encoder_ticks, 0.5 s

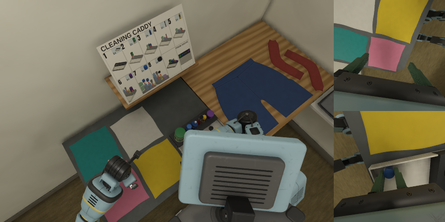R joints 82 38 -88 130 57 -93 0, 318 -126 33, 1 0 -100, 100 0 1, 27. L joints 104 42 -58 116 92 -116 -18, 436 202 285, 0 0 -100, -100 0 0, 110. Torso joints 416. Base. Camera 259 123 1210, 32 -24 -92, -60 -80 0
2979,2482,1050,3527,2700,995,2052,27,3228,2525,1390,3371,3099,732,1845,110,416,0,0,2048

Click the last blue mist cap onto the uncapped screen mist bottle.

3073,2509,1132,3592,2852,928,2070,0,3229,2525,1390,3371,3100,732,1846,110,416,0,0,2048
